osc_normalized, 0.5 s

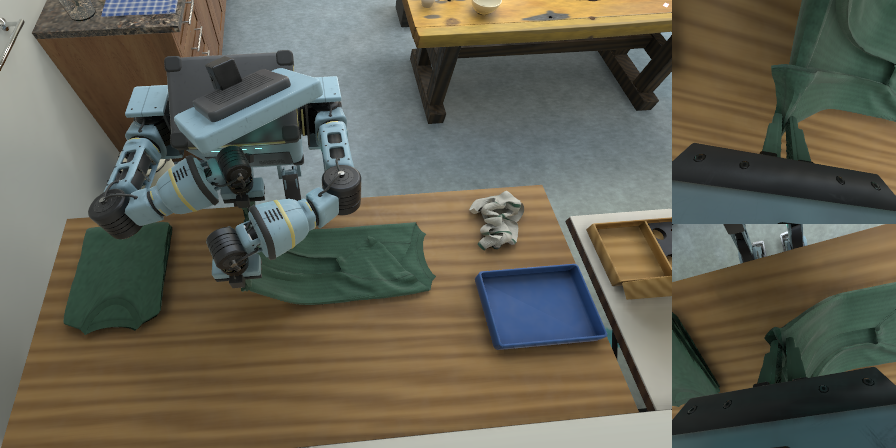R 318 9 198, 0 0 -100, -1 100 0, 8. L 543 1 196, -1 1 -100, 0 100 1, 8. Base. Camera 936 199 1172, -49 5 -87, 9 100 1

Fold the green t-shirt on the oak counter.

[0.000, 0.000, 0.000, 0.000, 0.000, 0.000, 0.92, 0.000, 0.000, 0.000, 0.000, 0.000, 0.000, 0.91, -0.002, 0.112, 0.000]
